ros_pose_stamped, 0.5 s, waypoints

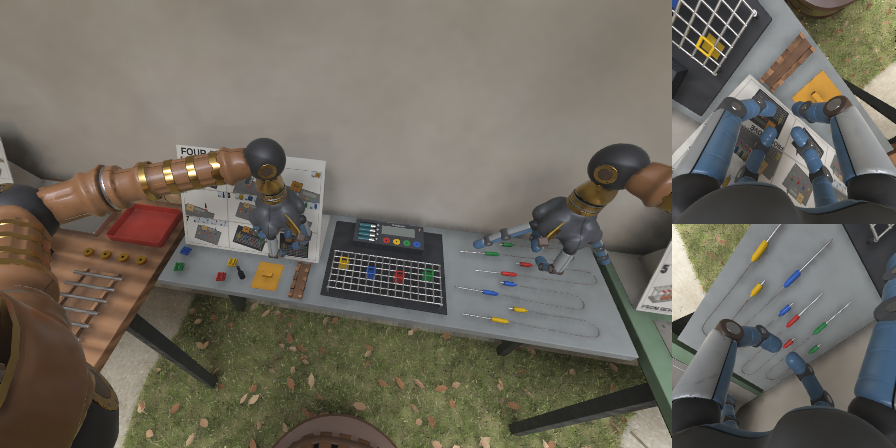R 613 -408 134, 0 0 -100, 100 1 0, 15, tips 0 -18 163, 146 0 158, 0 18 163, -146 0 158. L 565 231 108, 2 0 -100, -100 0 -2, 39, tips 0 29 179, 29 0 179, 0 -29 178, -29 0 179. Base. Camera 113 12 765, 63 11 -77, 17 -99 0
right_pose: {position: {x: 0.6131, y: -0.4076, z: 0.1342}, orientation: {x: -0.703, y: -0.711, z: 0.000, w: 0.001}}
right_gripper: {position: 0.0155}
right_thumb: {thumb_x: 0.0000, thumb_y: -0.0176, thumb_z: 0.1628}
right_index: {index_x: 0.1456, index_y: 0.0000, index_z: 0.1576}
right_middle: {middle_x: 0.0000, middle_y: 0.0175, middle_z: 0.1625}
right_ring: {ring_x: -0.1456, ring_y: 0.0000, ring_z: 0.1576}
left_pose: {position: {x: 0.5647, y: 0.2307, z: 0.1083}, orientation: {x: -0.706, y: 0.708, z: -0.007, w: 0.006}}
left_gripper: {position: 0.0387}
left_thumb: {thumb_x: 0.0000, thumb_y: 0.0293, thumb_z: 0.1790}
left_index: {index_x: 0.0293, index_y: 0.0001, index_z: 0.1792}
left_middle: {middle_x: 0.0000, middle_y: -0.0290, middle_z: 0.1783}
left_ring: {ring_x: -0.0292, ring_y: -0.0004, ring_z: 0.1789}
base: {forward: 0.0000, left: 0.0000, turn_left: 0.000}

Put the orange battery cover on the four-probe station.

right_pose: {position: {x: 0.6129, y: -0.4068, z: 0.1348}, orientation: {x: -0.703, y: -0.711, z: 0.000, w: 0.001}}
right_gripper: {position: 0.0156}
right_thumb: {thumb_x: 0.0000, thumb_y: -0.0175, thumb_z: 0.1628}
right_index: {index_x: 0.1463, index_y: 0.0000, index_z: 0.1575}
right_middle: {middle_x: 0.0000, middle_y: 0.0181, middle_z: 0.1627}
right_ring: {ring_x: -0.1463, ring_y: 0.0000, ring_z: 0.1575}
left_pose: {position: {x: 0.5300, y: 0.2978, z: 0.0726}, orientation: {x: -0.705, y: 0.709, z: 0.001, w: 0.000}}
left_gripper: {position: 0.0392}
left_thumb: {thumb_x: 0.0000, thumb_y: 0.0294, thumb_z: 0.1790}
left_index: {index_x: 0.0295, index_y: 0.0001, index_z: 0.1792}
left_middle: {middle_x: 0.0000, middle_y: -0.0294, middle_z: 0.1785}
left_ring: {ring_x: -0.0290, ring_y: -0.0003, ring_z: 0.1788}
base: {forward: -0.0001, left: 0.0001, turn_left: 0.000}
